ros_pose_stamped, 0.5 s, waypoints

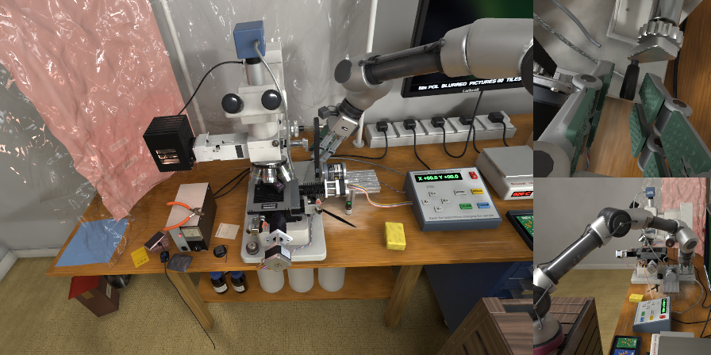R 825 508 111, -1 53 -85, 100 -1 -2, 27. Camera 111 580 663, 74 10 -67, 3 -99 -12
pose: {position: {x: 0.8246, y: 0.5084, z: 0.1107}, orientation: {x: -0.684, y: -0.675, z: -0.190, w: 0.201}}
gripper: {position: 0.0266}

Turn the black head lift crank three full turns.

pose: {position: {x: 0.8220, y: 0.4815, z: 0.1381}, orientation: {x: -0.683, y: -0.676, z: -0.191, w: 0.201}}
gripper: {position: 0.0668}
